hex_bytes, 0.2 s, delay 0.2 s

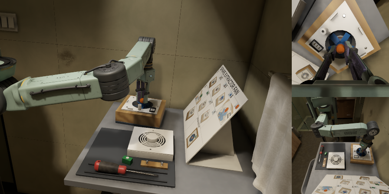R 15 425 995, 0 100 0, -62 0 79, 24. Base. Camera 522, 3 39 92, 100 -7 0

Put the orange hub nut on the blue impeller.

800800800800803D85E5E800800800
